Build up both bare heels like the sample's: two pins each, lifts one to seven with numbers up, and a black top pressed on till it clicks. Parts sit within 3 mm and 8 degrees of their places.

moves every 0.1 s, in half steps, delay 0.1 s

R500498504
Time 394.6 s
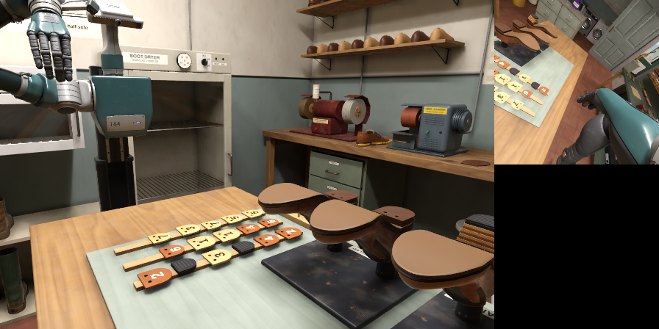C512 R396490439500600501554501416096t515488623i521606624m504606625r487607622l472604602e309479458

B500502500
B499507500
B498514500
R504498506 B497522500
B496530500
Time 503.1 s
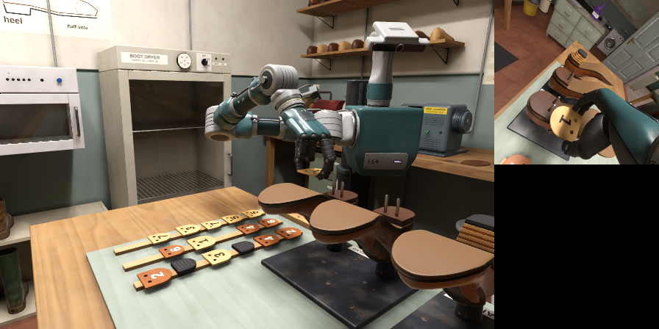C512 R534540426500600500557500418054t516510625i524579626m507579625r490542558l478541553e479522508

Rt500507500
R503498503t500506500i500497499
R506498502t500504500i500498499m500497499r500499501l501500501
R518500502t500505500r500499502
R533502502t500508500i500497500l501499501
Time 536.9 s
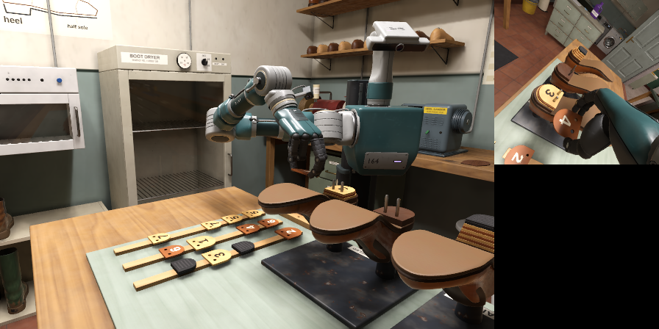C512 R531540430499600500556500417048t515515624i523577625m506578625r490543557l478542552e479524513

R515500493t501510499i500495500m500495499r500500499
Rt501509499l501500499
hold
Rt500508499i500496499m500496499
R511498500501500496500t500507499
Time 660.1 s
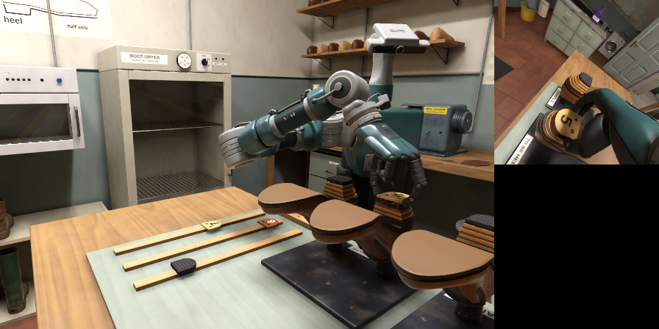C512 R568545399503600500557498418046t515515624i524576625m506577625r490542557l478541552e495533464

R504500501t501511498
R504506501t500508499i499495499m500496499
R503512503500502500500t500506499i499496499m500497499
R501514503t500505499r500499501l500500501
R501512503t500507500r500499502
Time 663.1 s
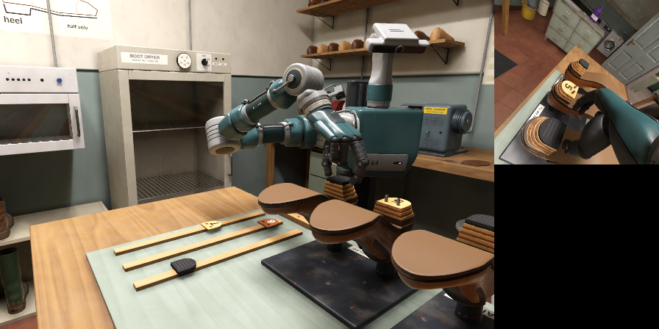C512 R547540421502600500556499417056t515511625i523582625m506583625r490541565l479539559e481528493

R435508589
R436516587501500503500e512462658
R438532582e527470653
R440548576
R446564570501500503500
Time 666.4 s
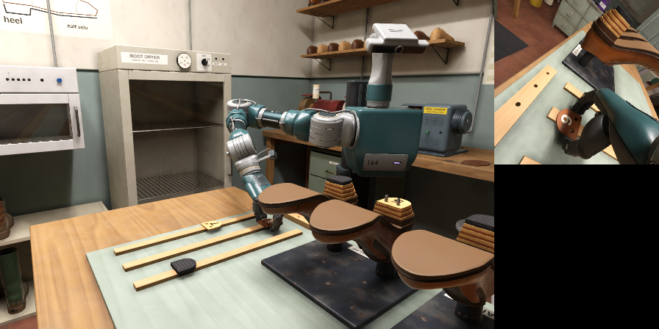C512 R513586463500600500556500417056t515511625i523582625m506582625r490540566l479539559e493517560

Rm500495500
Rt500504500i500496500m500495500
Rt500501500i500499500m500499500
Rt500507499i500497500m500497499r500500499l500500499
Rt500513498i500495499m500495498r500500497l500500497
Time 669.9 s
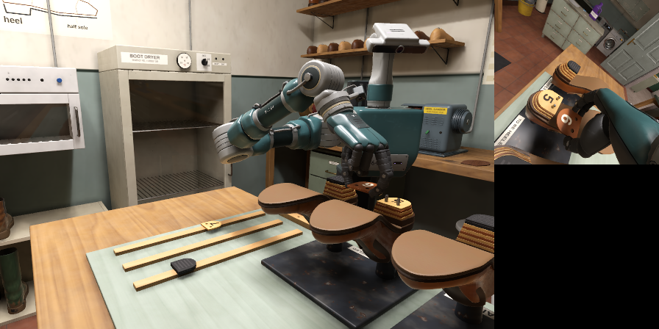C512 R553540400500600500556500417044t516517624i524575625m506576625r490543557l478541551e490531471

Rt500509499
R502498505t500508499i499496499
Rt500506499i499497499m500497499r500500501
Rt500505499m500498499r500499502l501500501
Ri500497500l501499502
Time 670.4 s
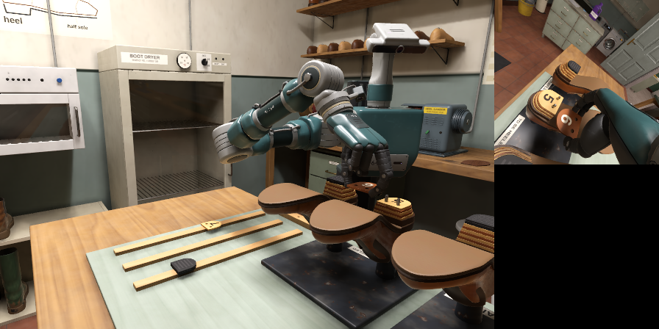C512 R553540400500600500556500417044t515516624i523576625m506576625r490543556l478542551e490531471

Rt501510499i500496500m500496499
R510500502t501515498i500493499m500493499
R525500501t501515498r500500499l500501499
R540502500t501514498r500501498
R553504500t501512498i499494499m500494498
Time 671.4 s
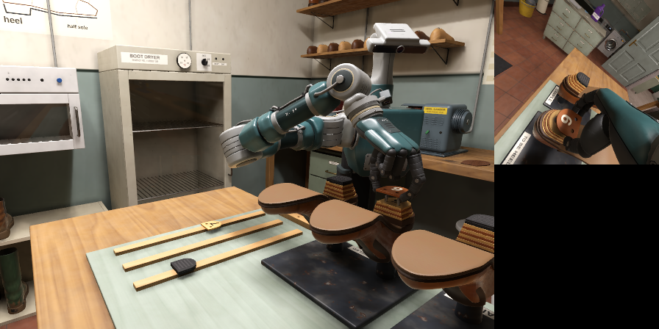C512 R567542399500600500556500417044t515516624i523575625m506576625r490543556l478541551e495532463

R506508502t501510499
R504510501
R502510501t500508499
R501506503t500507499i500496499m500497499r500499501l501500501
hold
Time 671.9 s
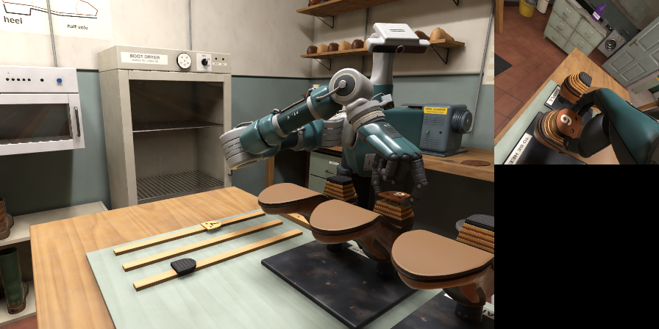C512 R568545399500600500556500417044t516517624i524576626m506576625r490543556l478541551e496533462

Rt500506499i500497499r500499502l501500502
R502500501t500508499
Rt501511498i499495499m500495499r499500500
R503504503t501515498i499493499m500494499r500501499l500500499
R503510503m500493499r500501498
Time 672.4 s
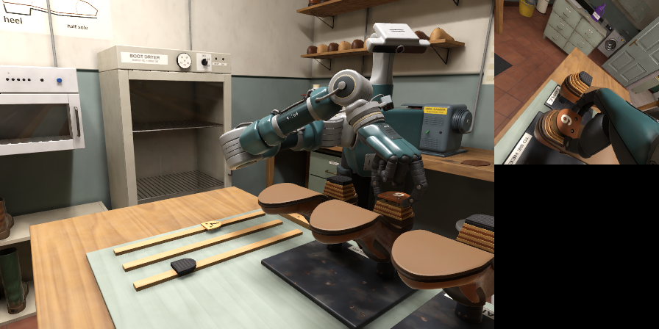C512 R568545399500600500556500417044t516517624i524575625m506576625r490542558l479541553e496533463

R501512503500502500500
R501508503t501513498l500500499
Rt500508499i500496500m500496499r500501498l500501499
Rt500507499m500497499r499500500
Rr500500501l500500501
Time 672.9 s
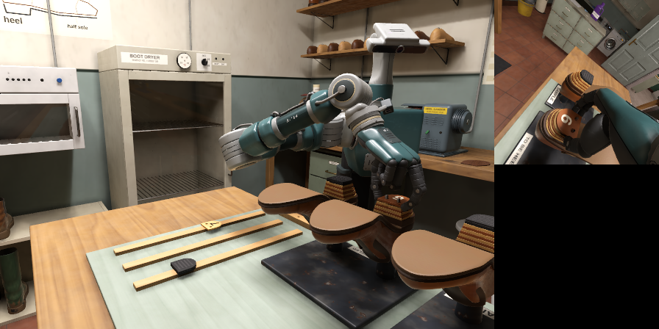C512 R568547399500600500555500417044t516517624i524576625m507576625r490543556l478542551e495534463

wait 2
Rt500504500i500498500m500498500
Rt500499500i500501500m500501500r500500499l500500499
hold
Rt500498500i500502500m500502500
Rt500498500i500502500m500502500
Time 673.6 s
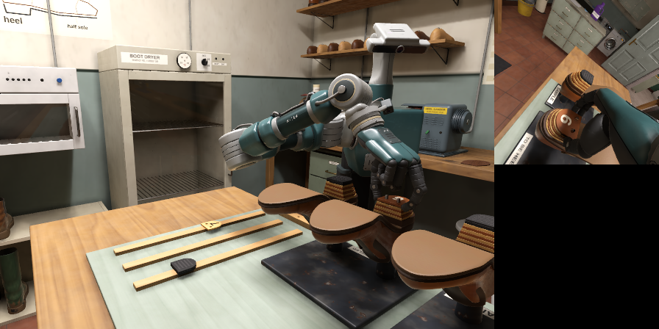C512 R568547399500600500555500417047t515515624i524577626m507577625r490543557l478542551e495534463

Rt500497500i500504500m500504500
Rt500497500
Rt500499500r499500503l500500502
Rr500499504l500499503
Rr500497505l501497504
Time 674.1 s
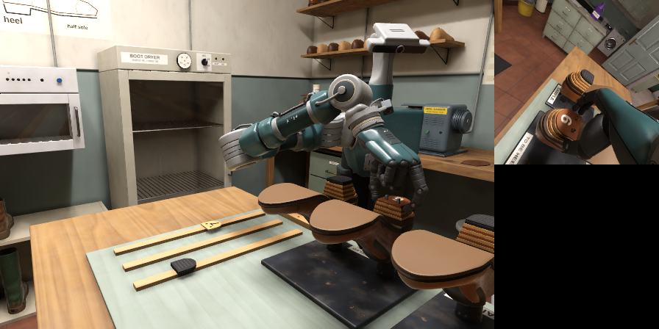C512 R568547399500600500556500417054t515512624i524581626m507581625r490543557l478542551e495534463

R498486499r500498505l501498505
R489468496r500501504l501500503
R470460506r500501503l500501503
R447466523r500500502l500500502
R426478543e455488571
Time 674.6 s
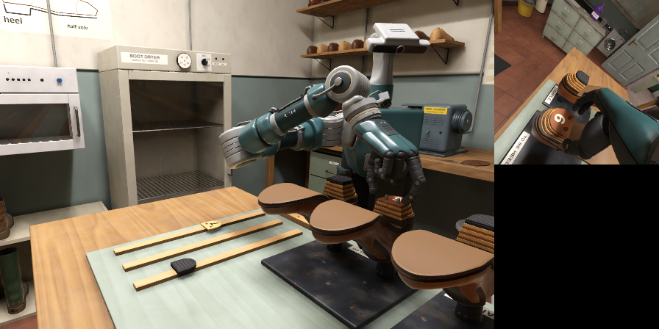C512 R565542399500600500556500417054t515512624i524581626m507581625r490542564l478540557e495532464

R416492559r500499501e448490594
R414498564l501500501e450490607
R416502565e459490611
R414502564
R414502564
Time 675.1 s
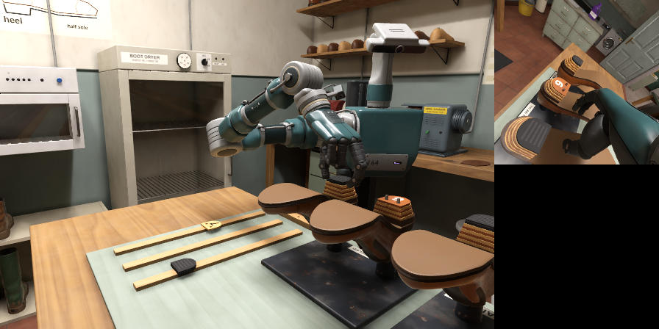C512 R543540413500600500556500417054t515512624i524581626m507581625r490540566l479539560e482529488

R414502566499498502500
R414502564
R413508562e503470618
R414518560
R414528560
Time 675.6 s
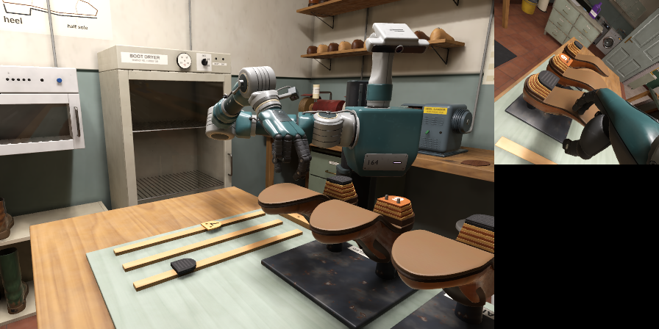C512 R519541430500600499556500417054t515512624i524581626m507581625r490540566l479539560e479522520

R415536556
R419546553
R422554550
R424558549
R425558547
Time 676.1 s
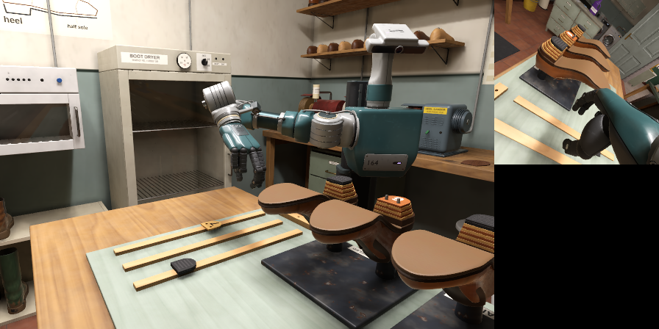C512 R497552445500600500556499417054t515512624i524581626m507581625r490540566l479539560e485516543

R425560547501498503500
R425562547e509512522
R436566540
R451570529
R473564516
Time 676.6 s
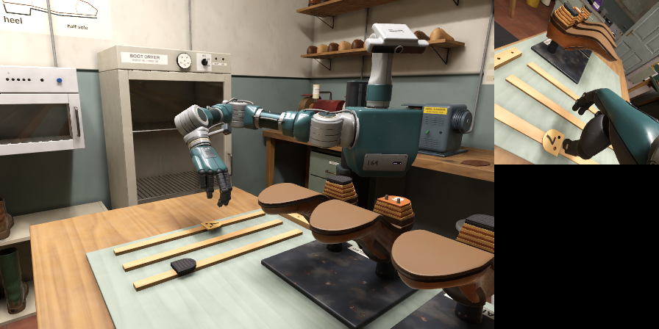C512 R477568457500600500557500418054t515512624i524581626m507581625r490540566l479539560e488518551

R490554505
R500534500
R502514501
hold
hold
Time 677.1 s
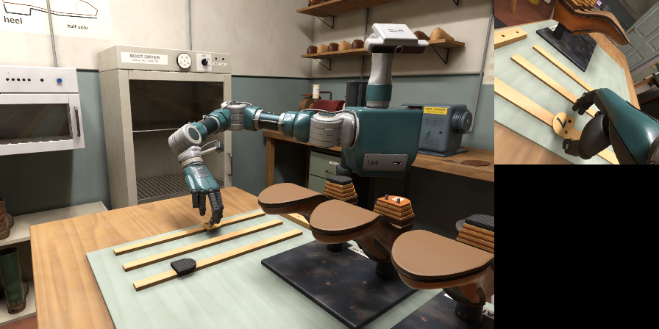C512 R473580459500600500557500418054t515512624i524581626m507581625r490540566l479539560e488519551

hold
hold
hold
R503498497
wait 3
R502516501
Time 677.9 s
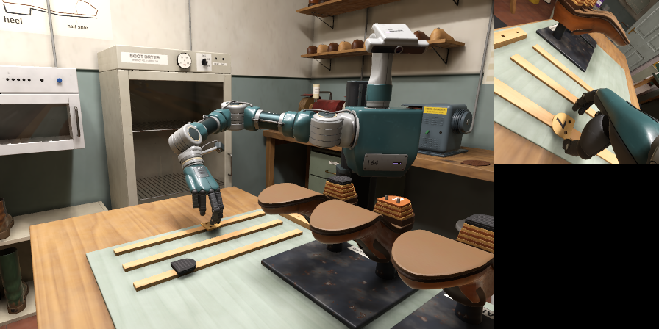C512 R473580459500600500557500418054t515512624i524581626m507581625r490540566l479539560e488519551

R504532501500502500500
R502532501
R503520499
R503510499
hold
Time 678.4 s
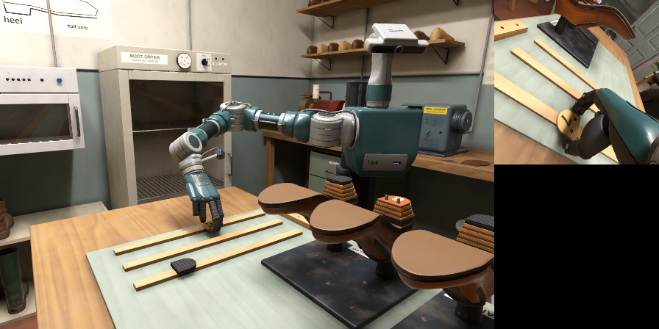C512 R473586459500600500557500417054t515512624i524581626m507581625r490540566l479539560e487519550

hold
hold
R502498501t500505500i500495500m500495500
hold
Rt500505500i500495500m500495500
Rt500501500i500499500m500499500
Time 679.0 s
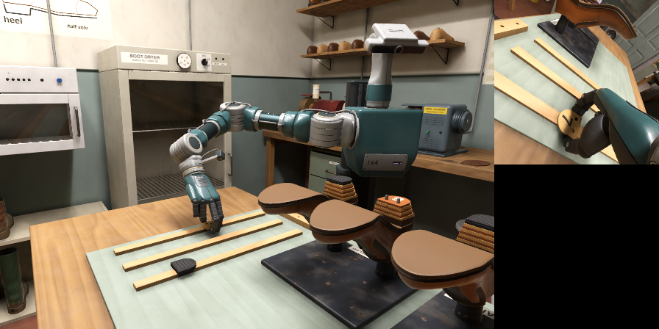C512 R473586459500600500556500417046t515516624i524577626m507577625r490540566l479539560e487520550

Rt500505499i499497499m499497499r500500499l500500499
Rt500511499i499494499m499495499r500500497l500500497
Rt501514498i499493499m500493499
Rm500494499r500500497l501500497
Rt501514498i500492499m500493498r500500497l501501498
Rl501501498
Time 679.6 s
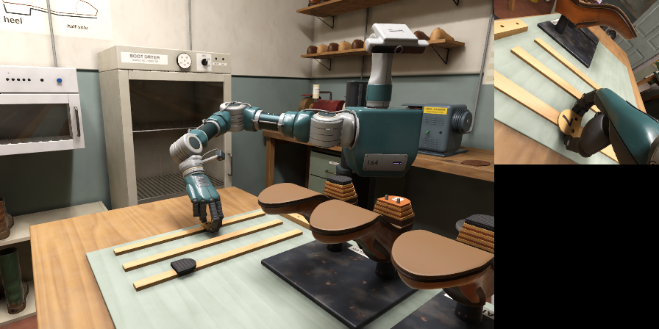C512 R473586459500600500556500417042t515518624i523575625m506575625r490540563l479539557e487520550

R502490501r500500497l500500498
R502474501t501512498i499494499m500494499l500500498
R508454496t500511498m500495499r500501497l500500498
R516438491t500509498i499495499m500496499l500501498
R533430480t500509499i500496500l500501498
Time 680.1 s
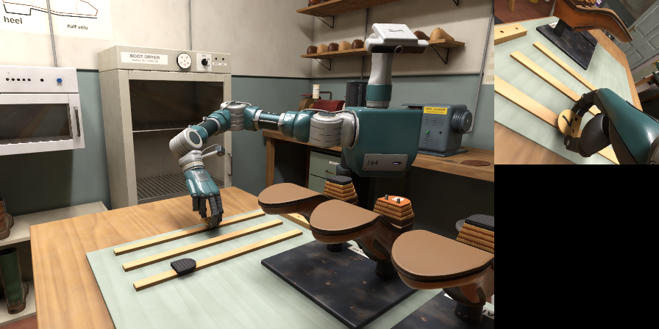C512 R474581459500600500556500417042t515518624i524574625m506575625r490540559l479540553e488519551

R553428466t501508499r499501499
R567428457t501511498i500495499m500495499l500501499
R572428454r500501499
R572428454t501510499m500496499r500501499
R572428454t501510499
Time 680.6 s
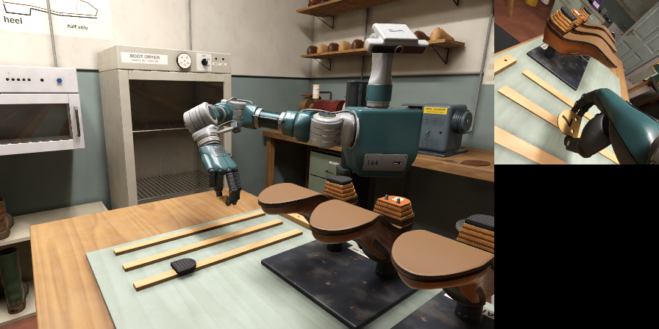C512 R487562450499600500556501417042t515518624i524574625m507575625r490542557l478542551e487516548

R573432452t501512499i499494500m499494499r500501499
R576436451t501513498i499494499
R580442446t501512498
R583452443t501509499i500495499m500496499
R586466440499500497500t501508499i500496500
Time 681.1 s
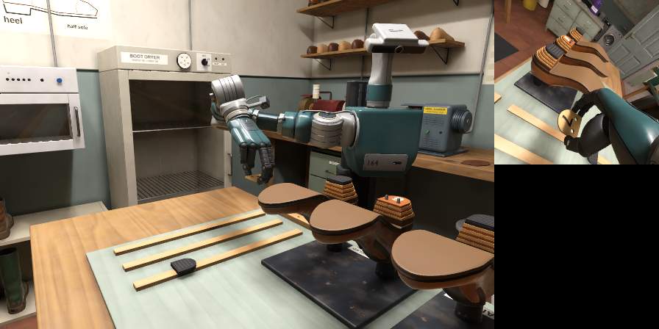C512 R506545437499600500556501417041t515518624i524574625m506575625r490543556l478542551e481518532

R587478436t500507499m500497499r500500501
R588486435l501499501
R589494433500500500500t500506499i499497499r500499502
R587498432t500505499m500498499l501499502e513526385
R587500432r500499502
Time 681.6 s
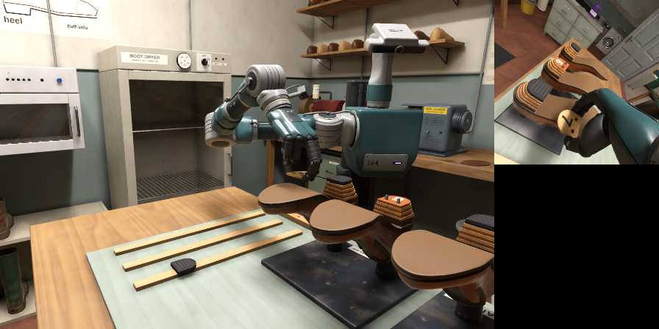C512 R528540419500600500556500417042t515518624i524575626m506575625r490543557l479541552e479528502

R585498438t501509499i500496500m500497500
R578500444t501514498i500494499m500494499r499500500
R564500453t501515498i500493499m500493499r499501498l500501499
R549500465i499492499
R532498478t501513498i499493499r500501498l500501498
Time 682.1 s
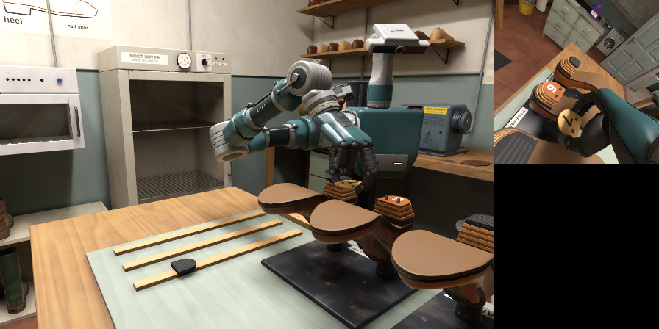C512 R549540403500600500556500417041t515518624i524575625m506575625r490542558l479541553e488531475

Rt501511498i499494499m500495498
Rt500508499i500495499m500496499
Rt500507499i500496499m500497499
Rt500507499r500500501l500499501
R504500501
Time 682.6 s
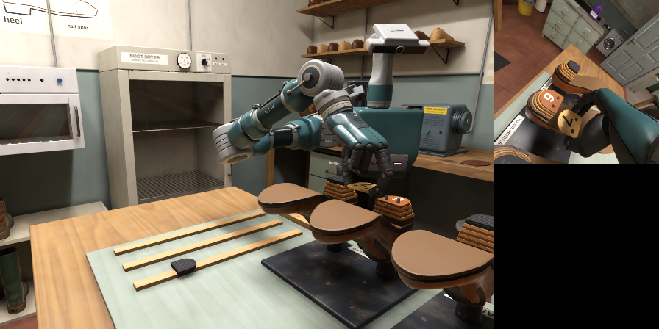C512 R552540400500600500556500417042t515518624i524574625m506575625r490543556l478542551e490531471

Rt501510499i499495500m500496499
R503500503t501511498m500495499r500500499l501500500
R503500503t501512498
Rt501510498l500501499
Rt501508499m500496499
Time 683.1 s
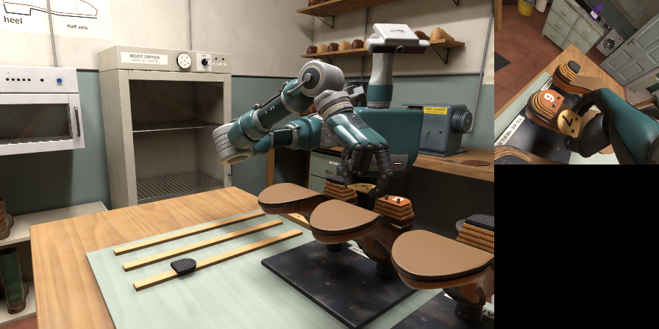C512 R553540400500600500556500417042t515518624i523575626m507575625r490543557l478541552e490531471

Rt501507499i500495499
R506498502i500496499r500500501l501500501
R518500502t500507499l501499501
R533502502t500509499
R549502501t500511499i499494499m499495499
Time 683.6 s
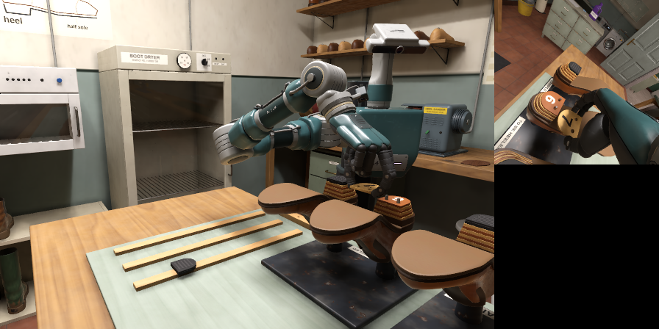C512 R555541400500600500556500417042t515518624i524575625m507575625r490542557l478541552e490532470

R555504501500500500500t501512498r500500499l500501499
R553504500
R542506501t501511498m500495499r500501499
R529506502t501510499
R516506502i500495499
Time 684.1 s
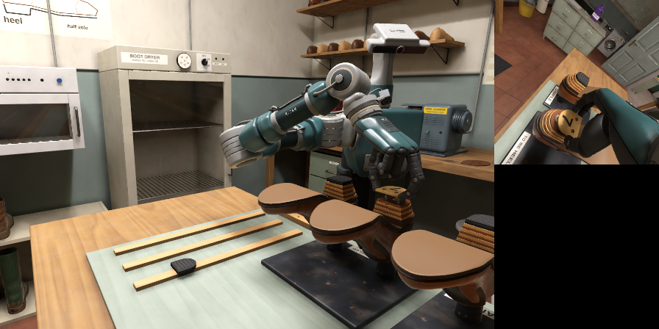C512 R567542399500600500556500417042t515518624i523575625m506575625r490543556l478542551e495532463

R508506503t500509499
R504508501m500496499
R501510503
R501510503t500509499i500496500
hold
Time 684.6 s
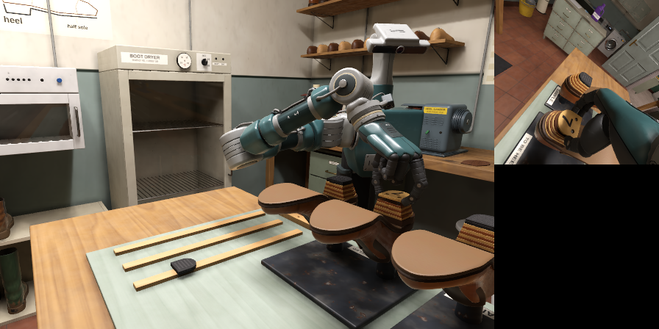C512 R568544399500600500556500417042t515518624i524574625m506575625r490543556l478542551e496533462

R504500501t501508499
Rm500497499r500499500l501499501
Rt501507499r500499501
Rt500506499i499497499
Rr500499502l500500502
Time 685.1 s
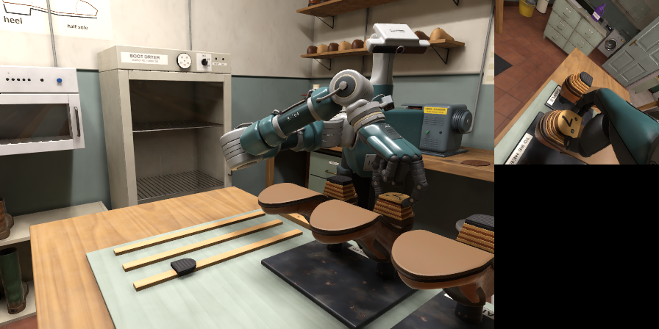C512 R568545399500600500556500417042t515518624i524575626m506575625r490542557l479541552e496533462

R501498503t500507499m500497500
Rt501511498i500495499m500496499l500500501
R501498503t501515498i500493500m500494499r500501499l500500499
Ri500493499r500501498
Ri499493499l500501498
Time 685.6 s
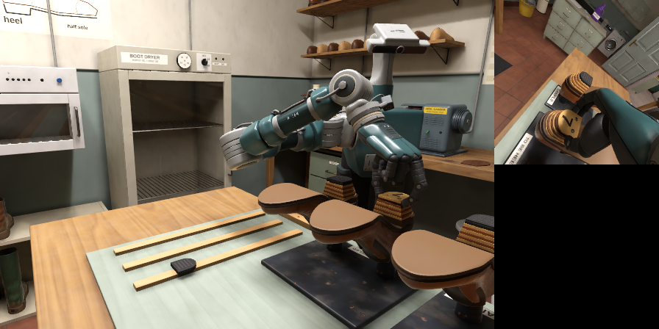C512 R568545399500600500556500417041t515518624i524575626m507575625r490542558l478541553e496533462

Rt501511499i499494499m500494499r499501498
R501500503t501507499i499496499m500496499
R501504503500502500500t501505499i500497499m500497499r500500501l501499501
Rt501505499m500498499r500499502l501499502
R501502503t500505499i500498500r500499503l501499503
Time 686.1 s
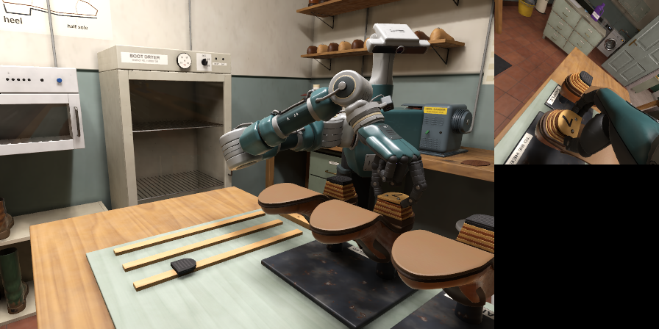C512 R568545400500600500555500417042t515517624i524574625m507575625r490543557l478541552e496534463

Rt500510499i499496500m500496500
Rt501514498i499493500m499494499r499500500l501500500
Rt501516497i499492499m499493498r500501498l500500498
Rt501513498
Rt500509499i500495499m500496499
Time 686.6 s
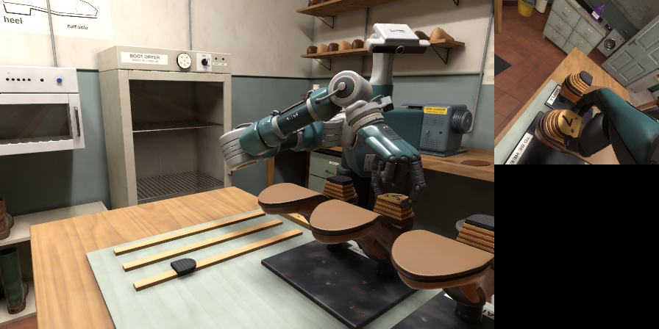C512 R568545400500600500555500417041t515518624i524575626m506575625r490542558l478541553e495534463

R503500503t500503500i500499500m500499500r500500501l500500501
Rt500499500i500501500m500501500
Ri500502500m500502500r500499501
Rt500499500i500502500m500502500
Rt500498500i500503500m500503500
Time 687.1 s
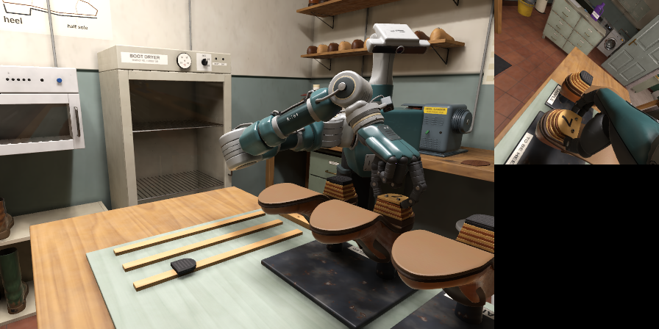C512 R568546400500600500555500417045t515516624i524576626m506577625r490542559l478541553e495534463

Rt500496500i500504500m500504500
Rr500500501l501500501
Rt500498500r500500502
Rr500500503l500500502
R500496500r500500503
